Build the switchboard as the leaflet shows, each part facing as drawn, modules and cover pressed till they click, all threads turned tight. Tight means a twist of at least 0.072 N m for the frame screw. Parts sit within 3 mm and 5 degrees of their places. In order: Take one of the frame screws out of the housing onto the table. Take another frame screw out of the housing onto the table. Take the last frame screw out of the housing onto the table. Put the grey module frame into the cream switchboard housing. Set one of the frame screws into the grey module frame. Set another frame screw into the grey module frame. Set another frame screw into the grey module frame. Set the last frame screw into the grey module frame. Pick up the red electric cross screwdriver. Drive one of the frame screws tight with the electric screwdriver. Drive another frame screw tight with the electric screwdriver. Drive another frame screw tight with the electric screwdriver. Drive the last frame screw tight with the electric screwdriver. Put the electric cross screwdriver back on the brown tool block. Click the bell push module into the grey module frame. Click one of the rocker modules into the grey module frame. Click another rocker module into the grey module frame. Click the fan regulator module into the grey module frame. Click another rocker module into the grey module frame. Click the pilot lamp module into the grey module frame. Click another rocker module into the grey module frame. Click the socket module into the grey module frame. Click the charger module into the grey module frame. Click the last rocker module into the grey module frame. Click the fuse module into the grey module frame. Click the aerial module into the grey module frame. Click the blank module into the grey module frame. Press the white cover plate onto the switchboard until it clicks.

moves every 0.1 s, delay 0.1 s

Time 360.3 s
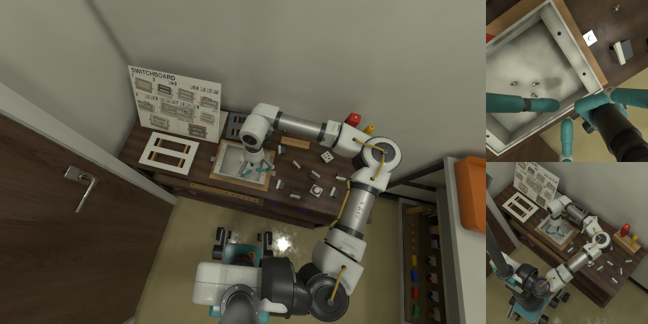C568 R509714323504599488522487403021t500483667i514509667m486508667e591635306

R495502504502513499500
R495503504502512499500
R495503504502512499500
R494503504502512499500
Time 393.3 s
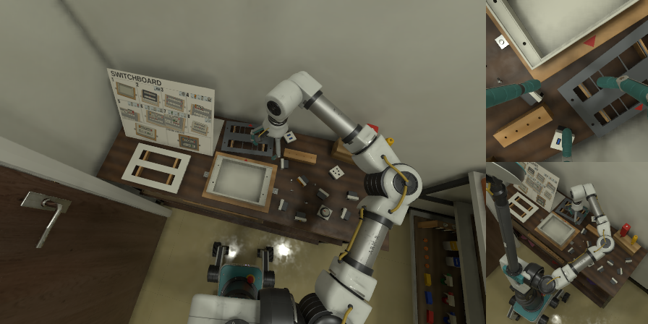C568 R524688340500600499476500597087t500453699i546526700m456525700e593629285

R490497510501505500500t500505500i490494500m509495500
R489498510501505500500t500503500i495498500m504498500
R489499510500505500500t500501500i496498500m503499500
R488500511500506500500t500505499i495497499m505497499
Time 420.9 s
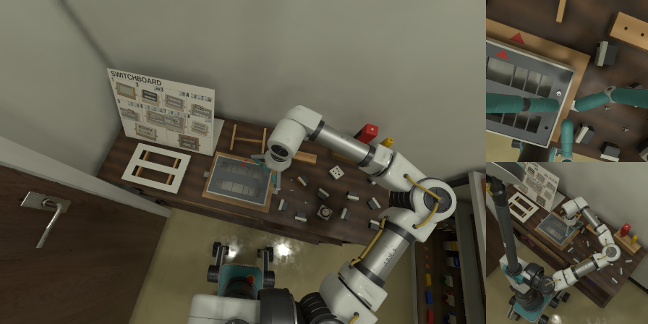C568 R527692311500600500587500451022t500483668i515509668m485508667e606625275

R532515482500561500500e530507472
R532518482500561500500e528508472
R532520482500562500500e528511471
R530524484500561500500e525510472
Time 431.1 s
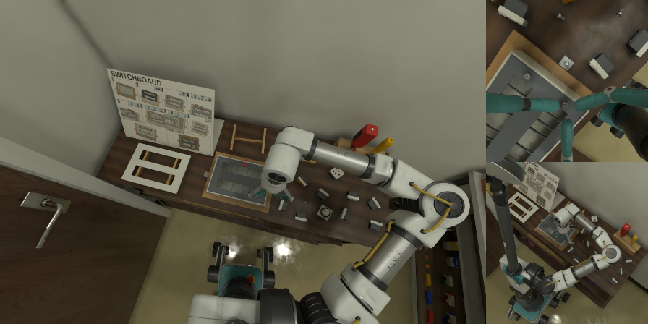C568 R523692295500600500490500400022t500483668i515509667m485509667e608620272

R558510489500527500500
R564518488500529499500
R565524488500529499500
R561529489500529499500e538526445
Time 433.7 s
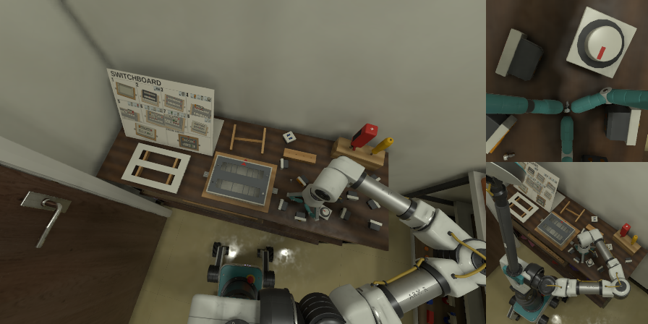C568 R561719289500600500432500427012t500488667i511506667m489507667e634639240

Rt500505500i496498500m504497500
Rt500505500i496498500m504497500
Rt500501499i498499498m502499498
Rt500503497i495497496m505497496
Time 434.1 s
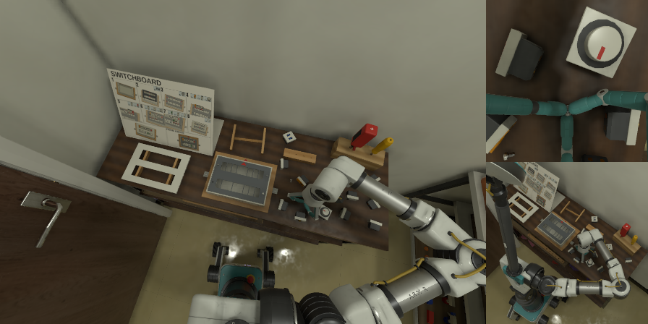C568 R561719289500600500432500427004t500493668i508505668m492504668e634639240

hold
Rt500503498i496498498m504498497
hold
hold
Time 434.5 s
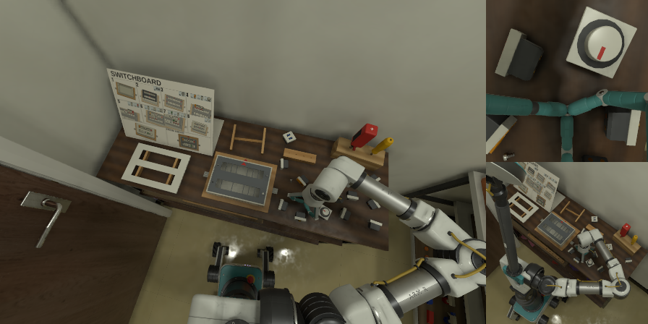C568 R561720289500600500432500427003t500493666i507504667m492504667e634639240

R499494499
R499488499500499500500
R496481500500494500500
R491476501500487500500e497489504
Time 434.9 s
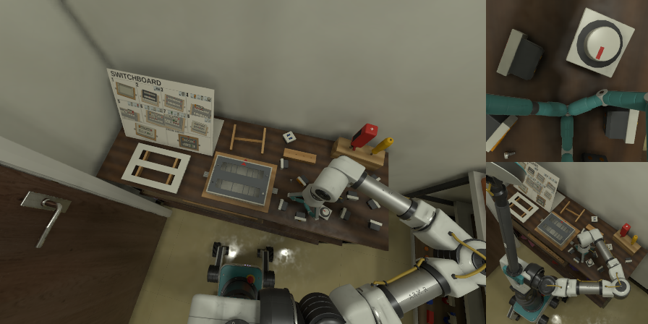C568 R561718289500600500432500426003t500493666i507504667m492505667e634638240

R479473503500476500500
R466471506500465500500
R449472508500457500500
R436474511500452500500
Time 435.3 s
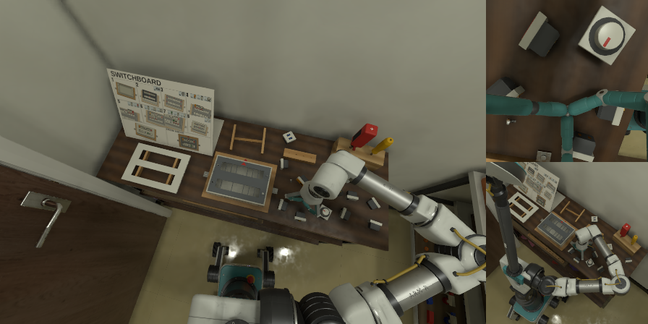C568 R555710290500600500451500413003t500493666i507504667m492505667e631634245

R426478512500451500500e453478562
R421482512500452500500
R419486513500453500500
R418489513500455501500
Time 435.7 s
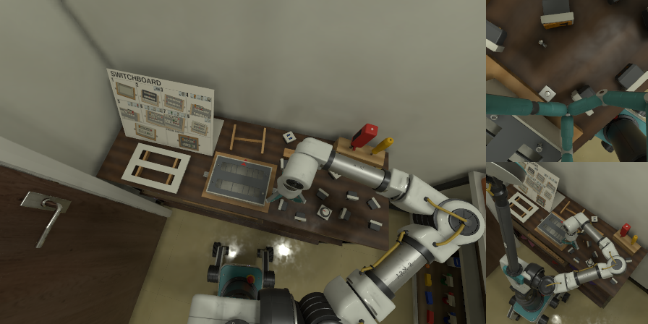C568 R533702294501600500506500400003t500493666i507504667m492505667e615626265

R418492513500455501500e434495550
R418494513500455501500e430498545
R418497513501453501500e429500539
R418499513501451501500
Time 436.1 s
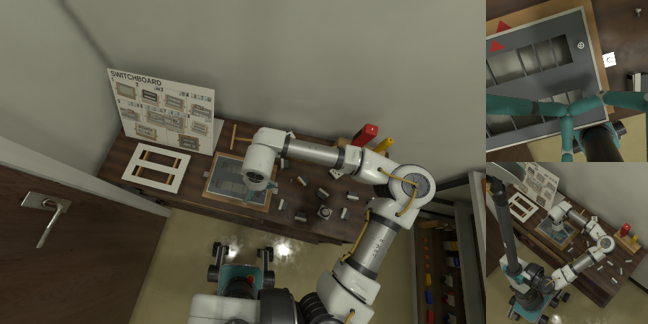C568 R506700298501600499556499417003t500493666i507504667m492505667e592623284

R421503512501447501500
R427507511500444501500
R443512509500449501500
R461515506500457501500
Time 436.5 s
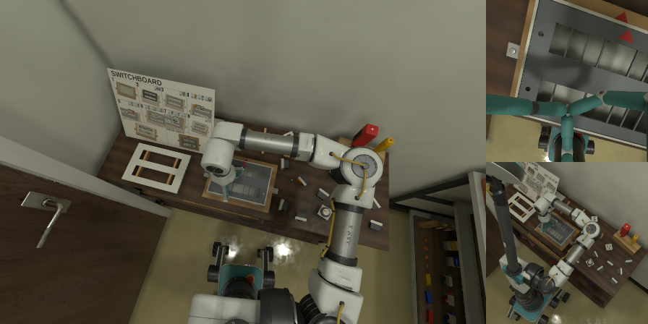C568 R479700303501600500593499464003t500493666i507504667m492505667e567625295

R479511503501473501500
R491505500
R497500499501496501500
hold
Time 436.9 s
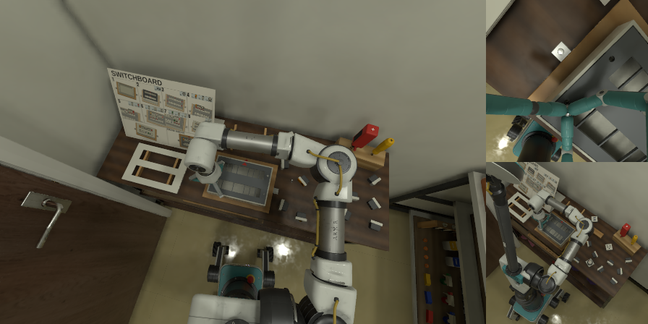C568 R470704304501600499600499502003t500493666i507504667m492505667e558630297

hold
hold
R500501499500496500500
R501503499500493500500
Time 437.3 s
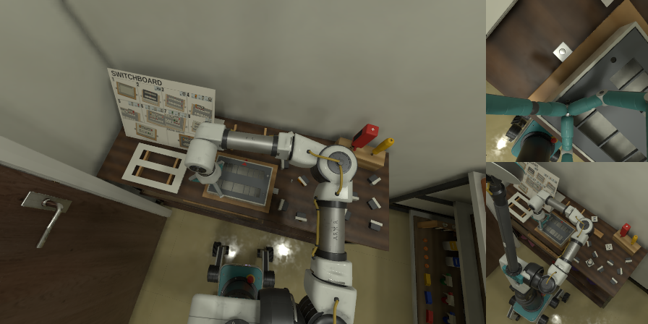C568 R469704304500600500600500503003t500493666i507504667m492505667e558630297

R501504499500493500500
R500503499t500501499i497499499m503498498
Rt500501500i499500500m501499500
Rt500499500i501500500m499500500
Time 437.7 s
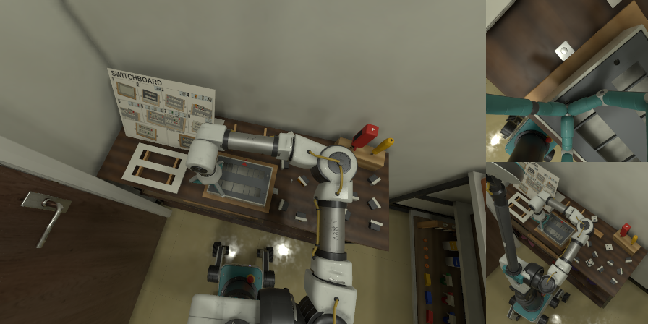C568 R470706304500600500600500509003t500493666i507504667m492505667e558631297

Rt500499500i501501500m499501500
Rt500498500i502501500m498501500
Rt500497500i502501500m498501500
Rt500494500i505503500m495503500
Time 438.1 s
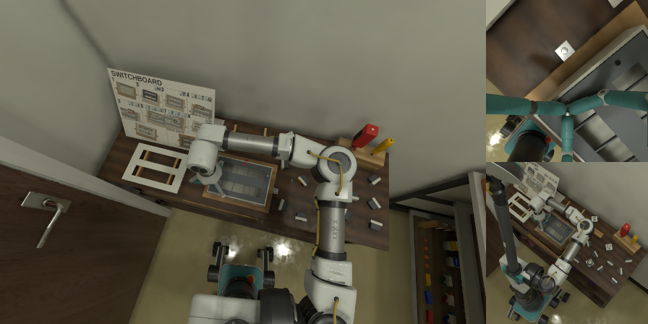C568 R470706304500600500600500510007t500492667i508505667m491505667e558631297

Rt500493500i506503500m495503500
hold
hold
Rt500499500
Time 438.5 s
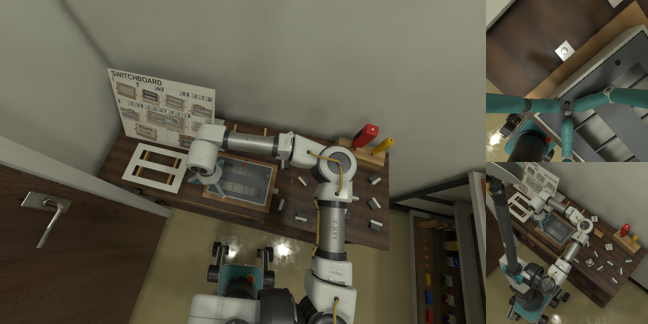C568 R470706304500600500600500510020t500484667i514508667m486508667e558631297

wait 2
R496498502
R494497504
R492496505
R493496505
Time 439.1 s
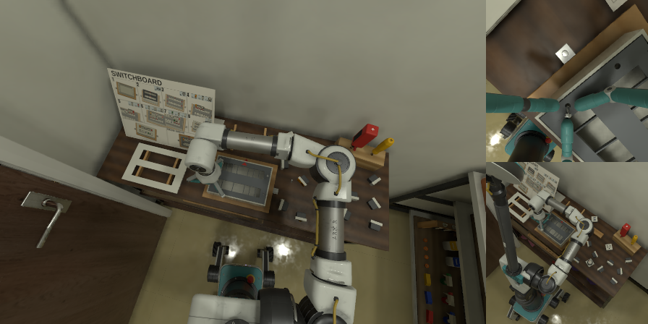C568 R469705305500600500600500509022t500483667i515508667m485509667e558631297

R495497505
R496499504
R497500503
hold
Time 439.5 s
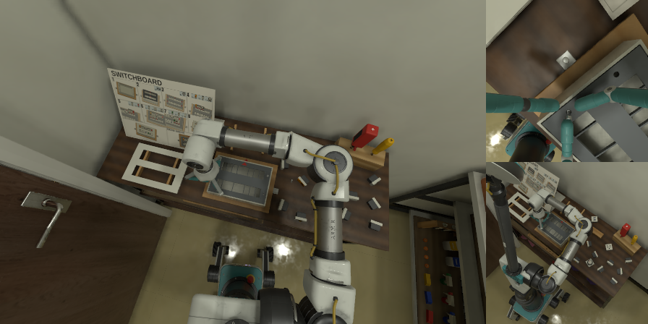C568 R467705307500600500600500510022t500483667i515508667m485509667e556631298

R498499502
R498498502
R498498502
R498498502
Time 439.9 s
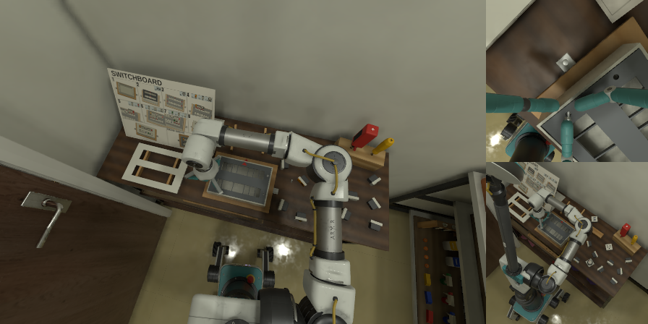C568 R467705308500600500600500510022t500483667i515508667m485509667e555631298

R498498502
R498497502
R497497503
R497496502
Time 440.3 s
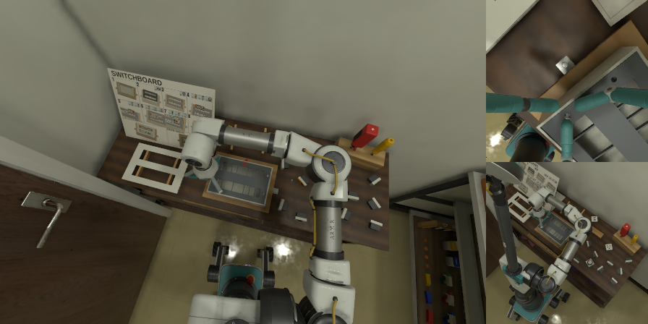C568 R467704309500600500600500509022t500483667i515508667m485509667e555631298

R498491500
R500485498
R501480496
R502479495
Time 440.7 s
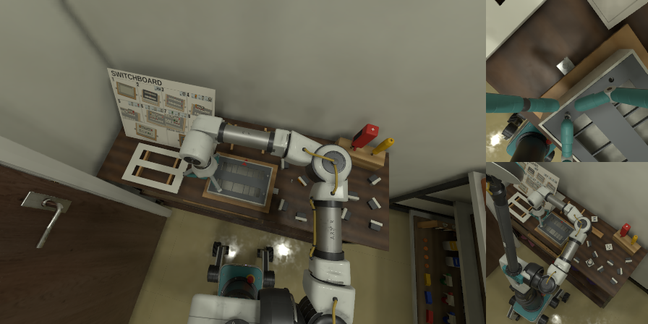C568 R466701309500600500600500510022t500483667i515508667m485509667e554629297

R501484495
hold
hold
hold
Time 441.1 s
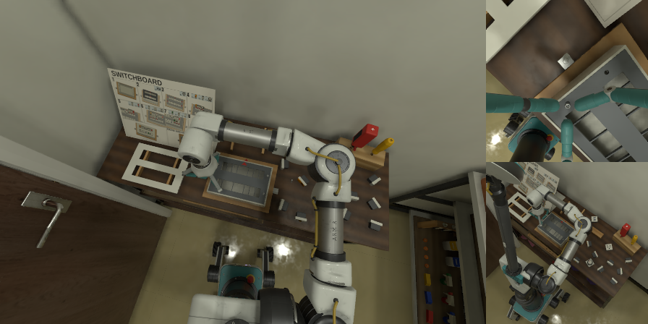C568 R467696308500600500600500509022t500483667i515508667m485509667e555627297

R503490499500497500500
R509482500500493500500e509491497
R525480501501481500500
R543487502501469500500
R561496502500459500500
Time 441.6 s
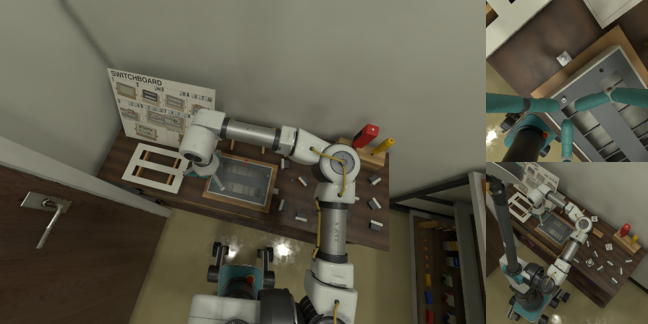C568 R470692308500600500598500518022t500483667i515508667m485509667e558624296

R573503503500454499500
R580508503500453499500
R582510503500454499500e573520473
R581512503499455499500e570520468
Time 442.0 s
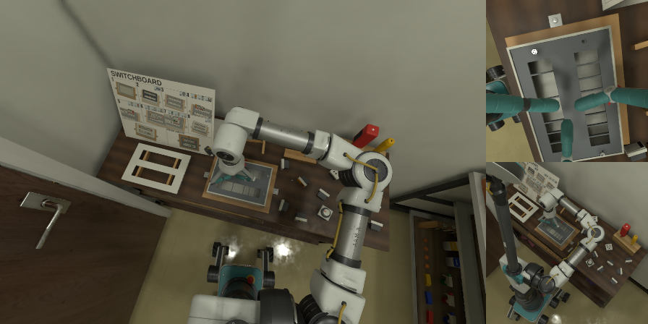C568 R493692309499600501578500563022t500483667i515508667m485509667e580628291

R581514503500455499500e567520463
R580516502500454499500e562522460
R580518503500453499500e559522456
R577521503500452498500e553521455
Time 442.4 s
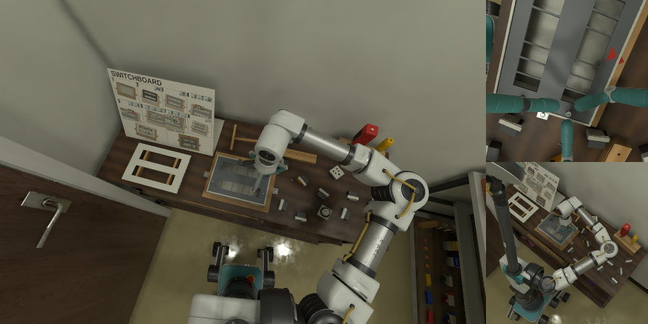C568 R520697311499600501535500594022t500483667i515508667m485509667e603635280

R571524503500452498500e546521456
R554526501500460499500e533518465
R535524501500471499500
R517516500500484499500
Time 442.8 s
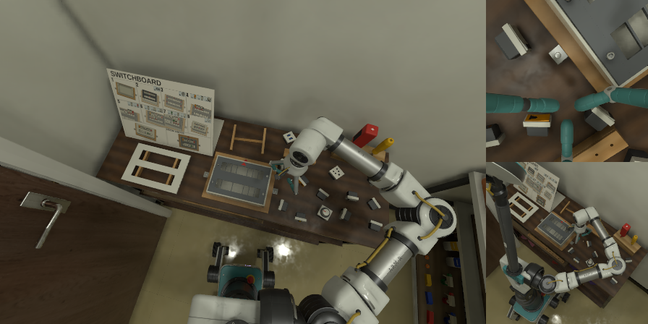C568 R544705313499600500482499598022t500483667i515508667m485509667e619642265

hold
hold
hold
hold
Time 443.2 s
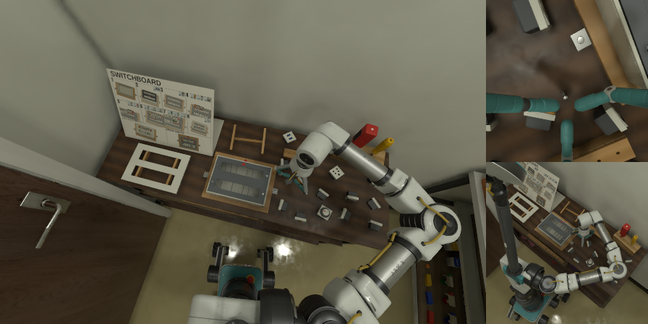C568 R549709313500600500468500595022t500483667i515508667m485509667e621644262

R499509498500494500500
R499518498500489500500
R500524498499488500500
R500523499500492500500
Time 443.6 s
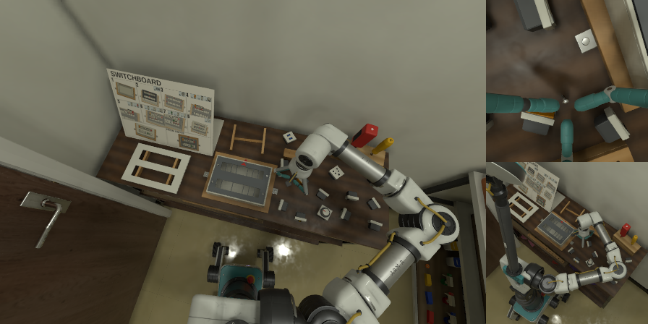C568 R549713313500600500461500592022t500483667i515508667m485509667e622645262

R499517498500496499500
R499511498
R499505499500499500500
hold
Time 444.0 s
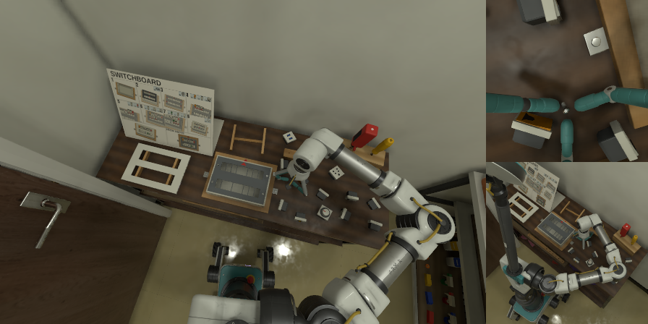C568 R549719312500600500457500590022t500483667i515508667m485509667e622648262

hold
Rt500502501i498499500m502499500
Rt500504501i496498500m504498500
Ri496498500m504498500
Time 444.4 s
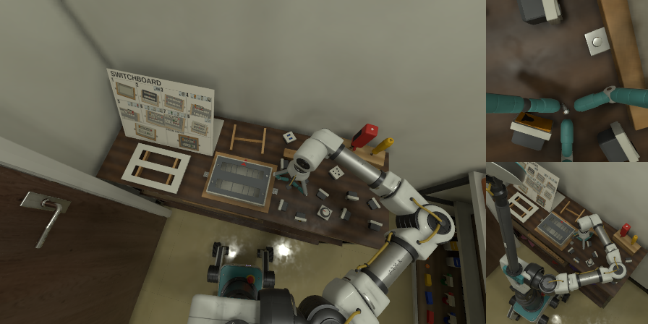C568 R549719312500600500456500590019t500484667i514508667m486508667e622648262

Rt500504500i496498500m504498500
Rt500504500i496498500m504498500
Rt500504500i496498500m504497500
Rt500504501i496497500m504497500
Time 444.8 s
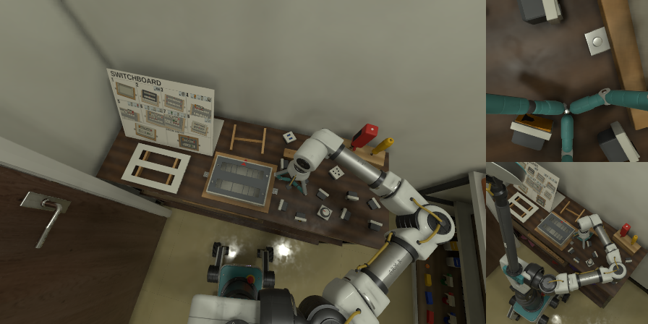C568 R549719312500600500456500590008t500490667i509505667m491505667e622648262

Rt500498501i501500500m504497500
Rt500500499i499499499m501499499
Rt500503498i495497497m503498497
hold
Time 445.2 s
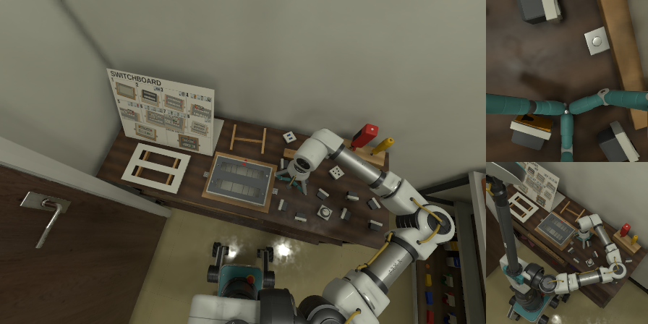C568 R549719312500600500456500590005t500490666i508505667m494504667e622648262

Rm503498498
Rm504498498
Ri497497498
hold
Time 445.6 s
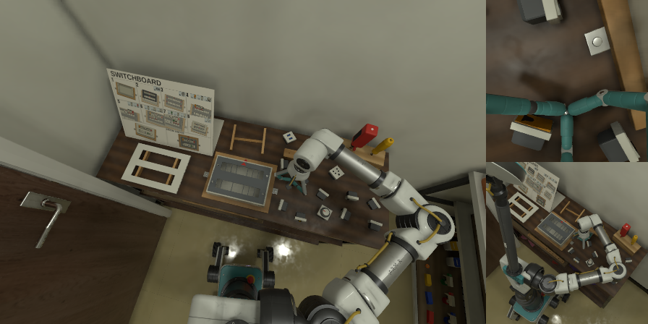C568 R549719312500600500456500590004t500491666i507504667m493504667e622648262

hold
R499494499
R498488499
R496480500500501500500
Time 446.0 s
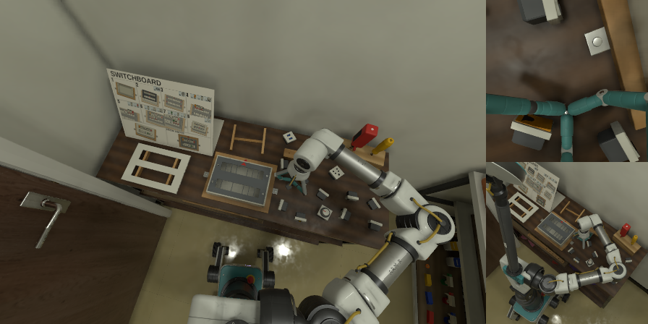C568 R549719312500600500456500590004t500491666i507504667m493504667e622648262

R492474500500502500500
R483468502500504500500
R471463504500506499500
R454462508500509499500e470480532
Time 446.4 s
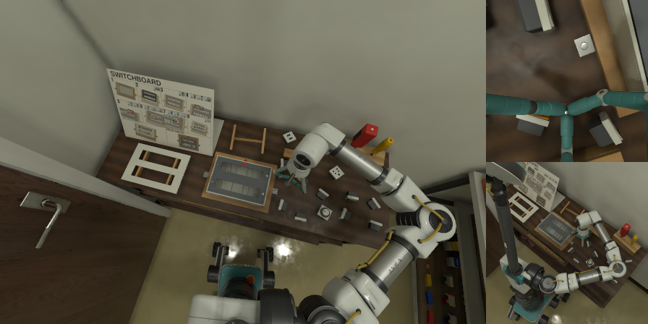C568 R547712313500600500458500591004t500491667i507504667m493504667e620645263

R439464510500510499500e458479541
R428470512500511500500e448480545
R422476512500510500500
R420483513501510500500i497498499m504497496
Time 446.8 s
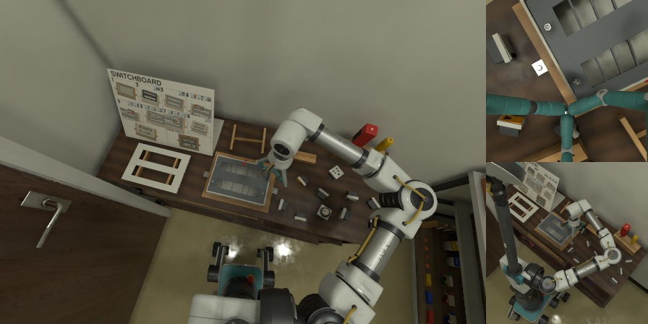C568 R526699317501600499470501595004t500491667i507504667m493504667e607639277

R418488513501510500500
R418495513501510501500
R418501514501511501500
R422509513501511501500e433499523
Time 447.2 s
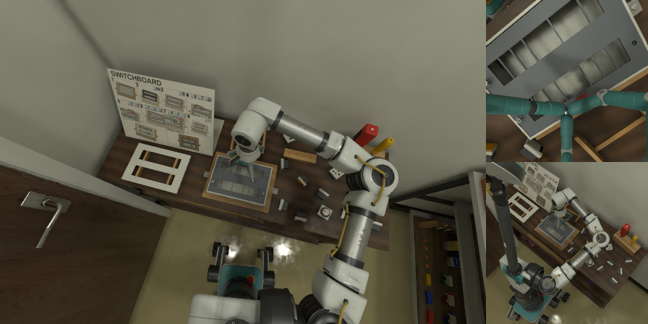C568 R499696321501600499481501598004t500491667i507504667m493504667e584635291

R428515512501512501500e437503518
R446520508501510501500
R465521505501508501500
R483516502501505500500
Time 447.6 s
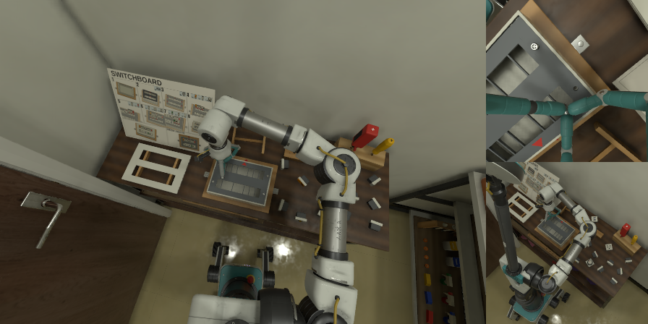C568 R477701325501600499494501600004t500491667i507504667m493504667e563635297

hold
hold
hold
hold
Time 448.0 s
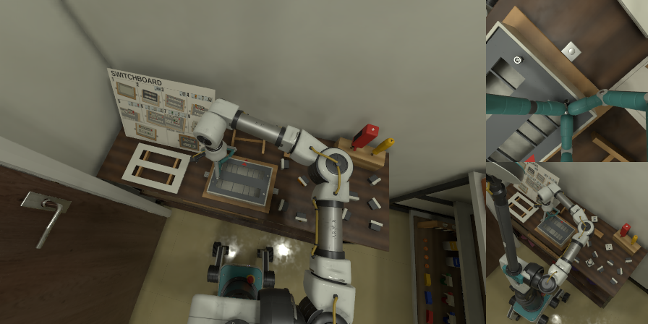C568 R475704325501600500497500600004t500491667i507504667m493504667e559637298

R500501499500507501500
R500503499500514501500
R500504499500514501500
R499503499501510500500i498498500m503498498
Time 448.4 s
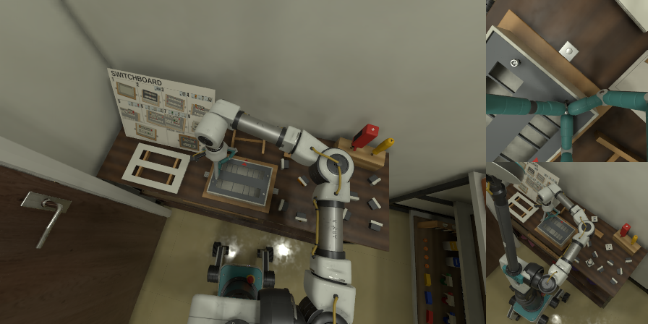C568 R475705325500600500507500600004t500491667i507504667m493504667e559637298

Rt500501500i499499500m501499499
R499500499t500499500i500500499m499500500
R499499499500500500500t500498500i501501499m499501500
Rt500498500i502501500m498501500
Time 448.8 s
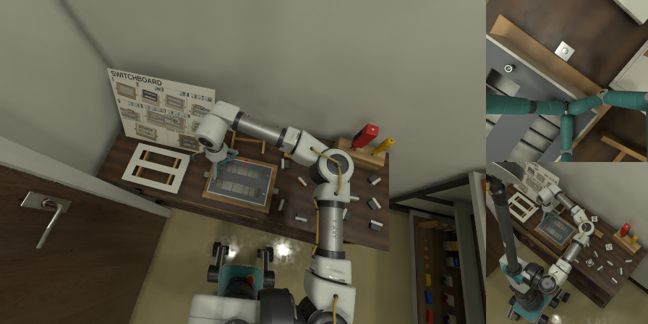C568 R475706325500600501512499599006t500490667i508505667m492504667e560637298

Rt500498500i503501500m498501500
Rt500495500i505503500m494503500
Rt500495500i505503500m494504500
Rt500496500
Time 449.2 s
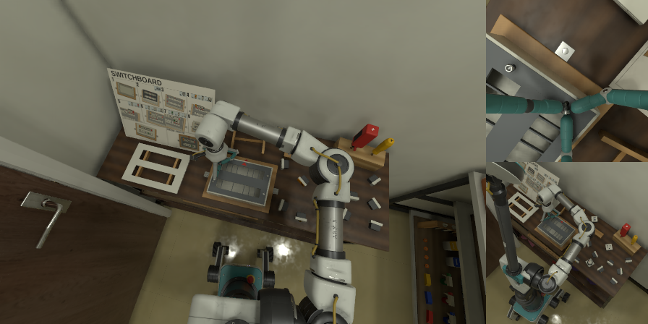C568 R475706325500600500512500599015t500486667i512507667m488506667e560637298

Ri502501500
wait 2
R500499500
R501499500t500502500i498499500m502499500
Rt500504500i496498500m504498500
Rm504498500
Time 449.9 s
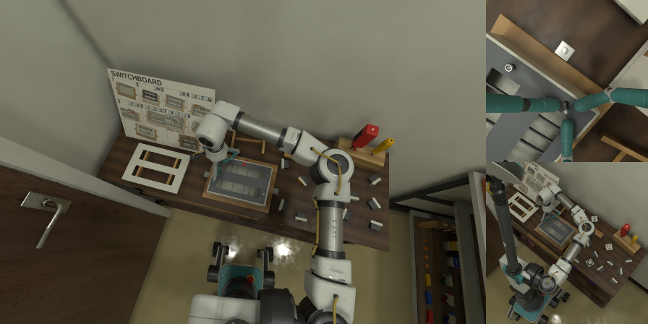C568 R475706325500600500512500599021t500484667i514508667m485508667e560637298

Rt500504500i496498500m504497500
Rt500504500i496498500m504497500
Rt500504500i496498500m504498500
Rt500504500i496497500m504498500
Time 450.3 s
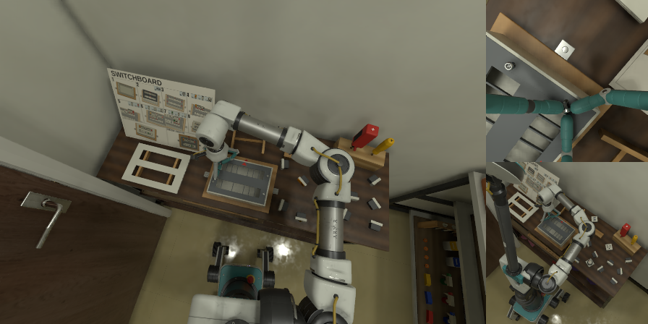C568 R475706325500600500512500599010t500488667i510506667m490505667e560638298

Rt500499500i501500500m504498500
Rt500501500i500499500m501499500
Rt500503498i497498498m503498497
Rt500504498i495497497
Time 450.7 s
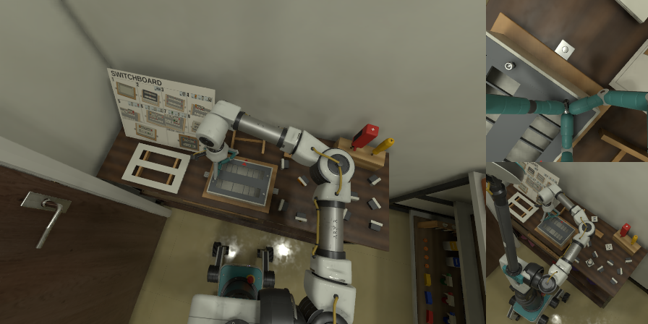C568 R475706325500600500512500599005t500490667i508505668m494504668e560637298

Ri496498498
Rt500502499i497498499
Ri498498499
hold
